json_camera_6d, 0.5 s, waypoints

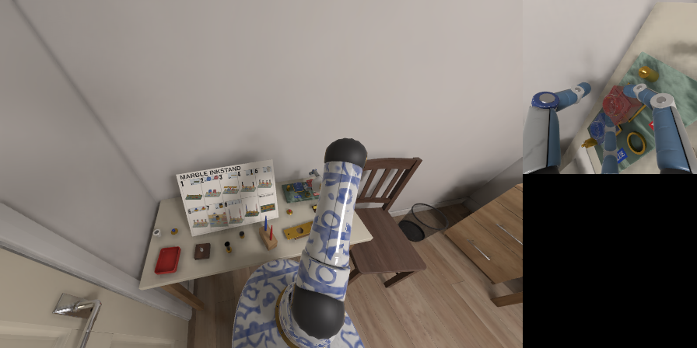R 277 38 962, -14 -14 98, 11 98 16, 53, tips 0 -40 147, 27 15 148, -28 17 149. Base. Camera 1599, 0 -71 -70
{"arm": {"position": [0.277, 0.038, 0.962], "rotation": [0.984, -0.133, 0.120, 0.113, 0.981, 0.160], "gripper": 0.053, "thumb": [0.000, -0.040, 0.147], "index": [0.027, 0.015, 0.148], "middle": [-0.028, 0.017, 0.149]}, "base": [0.000, 0.000, 0.000]}

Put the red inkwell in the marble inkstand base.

{"arm": {"position": [0.277, 0.039, 0.965], "rotation": [0.985, -0.120, 0.126, 0.099, 0.982, 0.160], "gripper": 0.038, "thumb": [0.000, -0.039, 0.147], "index": [0.014, 0.014, 0.145], "middle": [-0.014, 0.015, 0.145]}, "base": [0.000, 0.000, 0.000]}
